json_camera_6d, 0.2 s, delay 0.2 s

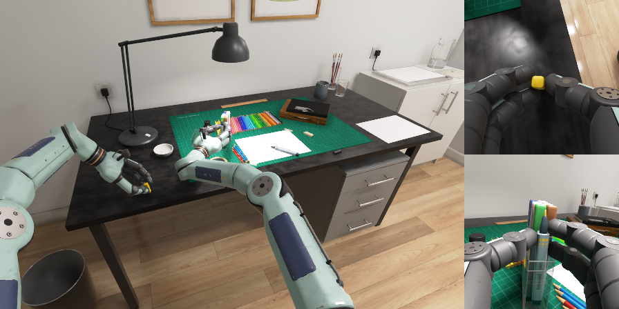R -47 -116 1085, 38 -58 71, 92 18 -35, 10, tips 0 -16 176, 15 15 178, -15 17 179. L -311 113 884, 56 56 61, 21 62 -76, 6, tips 0 14 176, 15 -16 178, -15 -13 178. Camera 645, 0 -82 -58
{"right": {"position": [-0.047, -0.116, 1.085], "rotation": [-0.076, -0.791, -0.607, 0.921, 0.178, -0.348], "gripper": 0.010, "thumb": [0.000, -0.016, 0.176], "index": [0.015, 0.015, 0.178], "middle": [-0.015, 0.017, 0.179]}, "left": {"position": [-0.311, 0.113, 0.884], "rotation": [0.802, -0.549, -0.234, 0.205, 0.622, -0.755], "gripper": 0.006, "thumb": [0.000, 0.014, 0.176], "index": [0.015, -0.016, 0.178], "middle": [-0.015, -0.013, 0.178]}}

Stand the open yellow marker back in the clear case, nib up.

{"right": {"position": [-0.046, -0.115, 1.085], "rotation": [-0.083, -0.791, -0.606, 0.920, 0.173, -0.352], "gripper": 0.012, "thumb": [0.000, -0.018, 0.176], "index": [0.015, 0.016, 0.178], "middle": [-0.015, 0.018, 0.179]}, "left": {"position": [-0.311, 0.118, 0.887], "rotation": [0.811, -0.564, -0.158, 0.270, 0.600, -0.753], "gripper": 0.000, "thumb": [0.000, 0.012, 0.176], "index": [0.015, -0.014, 0.177], "middle": [-0.015, -0.012, 0.177]}}
